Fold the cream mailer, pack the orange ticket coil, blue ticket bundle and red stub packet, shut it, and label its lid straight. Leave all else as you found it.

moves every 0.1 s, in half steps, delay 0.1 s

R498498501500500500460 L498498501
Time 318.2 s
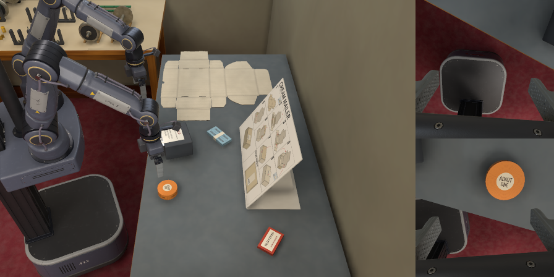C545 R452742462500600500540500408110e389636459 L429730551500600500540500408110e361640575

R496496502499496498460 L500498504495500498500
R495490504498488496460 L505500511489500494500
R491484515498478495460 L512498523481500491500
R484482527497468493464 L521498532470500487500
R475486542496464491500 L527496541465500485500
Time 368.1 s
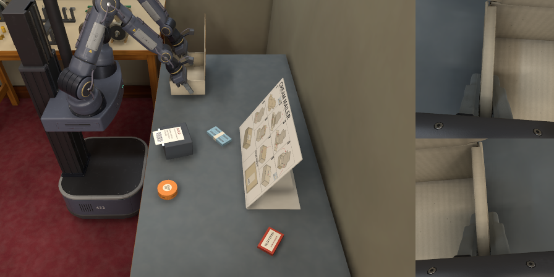C545 R479767597548588500503498400009e399657593 L477767657547588500500501400009e405651658

R504506450 L501500445
R503506468 L501500462
R502506484 L499498478
hold
hold
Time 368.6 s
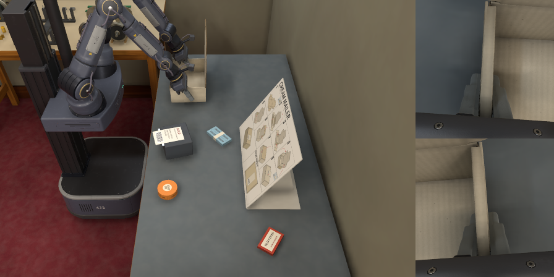C545 R480768586548588500503499400009e404655584 L478768646547588501500501400009e406651648

hold
R499500498498500501537 L495496494497506499536
R497496499500500500500 L489492494
R489482500 L482478493
R479466498 L475460494
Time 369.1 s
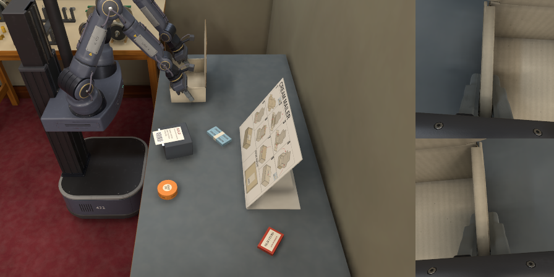C545 R480768586548588501504499400009e403654583 L477768646547588500499500400010e406651648

R468448497 L468440497
R463434497 L463430501
R459428496 L461426500
R461428491500502500540 L460426503500500500514
R472440458503506503540 L453420512
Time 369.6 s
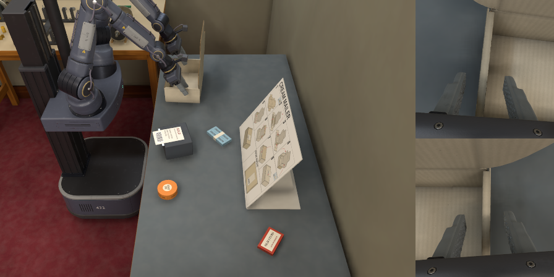C545 R472755586548588501503499400046e389647582 L469754646547588498497500400045e390643654

R484452420507512506540 L445412525
R491472401507514506528 L436424533
R492482405504510505500 L431440537
R493486407503508503500e495492441 L435456536
R493486396502508505500 L446462531
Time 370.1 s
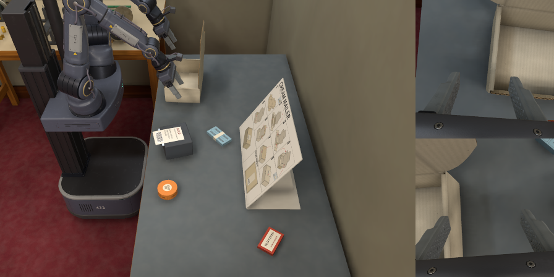C545 R468744571546589501496503400086e381641566 L457736651547588498497499400059e365641675

R494488389502508505500 L464472523
R493492387502508505500 L483484510
R493494382502510505500
R493496382502510505500
R493498382502508505500
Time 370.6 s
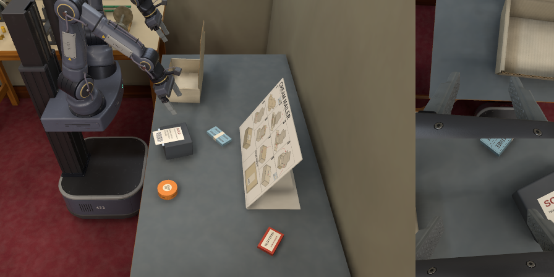C545 R467742541541591500488506401102e381641550 L447729657547588498497499400059e358651698

R492500385502508505500
R493504387501510506500
R492506385501510506500
R491510388501508506500e542516481
R491514388501508506500
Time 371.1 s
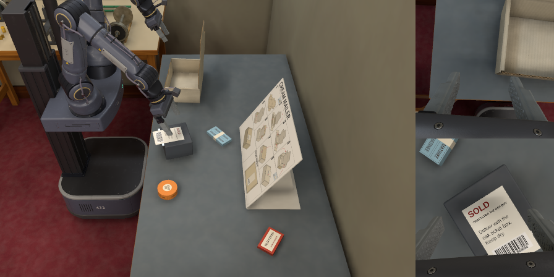C545 R465742511536593499480507402102e385643539 L447729657547588498497500400059e358651698

R491518386499510507500
R489522387500512509500
R488526389500512509500
R485532388500512509500
R485540393500512509500
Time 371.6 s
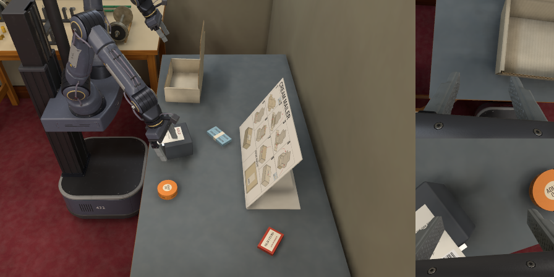C545 R463748482529596497471506404102e399650532 L447729656547588498497500400059e358651698

R484548400499512512500
R484552415498514514500
R488548444497514512500
R491534471497510508500
R494514487
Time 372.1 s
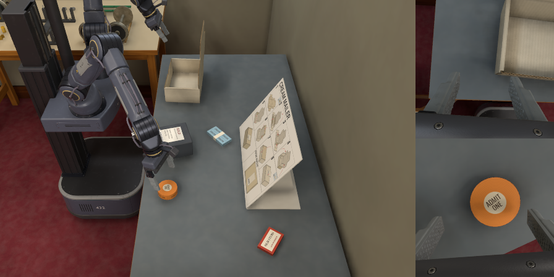C545 R459760459518598494460501408102e413663521 L447729656547588498497500400059e358651698

hold
R498498501500500500500
hold
hold
hold
